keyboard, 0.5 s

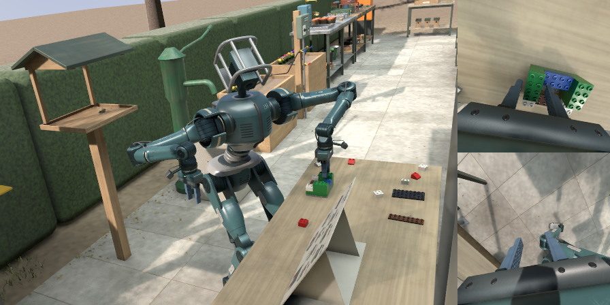R -222 780 1464, 1 100 -1, -68 1 74, 46. L 364 845 1719, 2 100 0, -44 1 -90, 46. Base. Camera 917, -4 38 93, 99 10 0

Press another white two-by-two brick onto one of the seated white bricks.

L> d92 r17 s64 q15
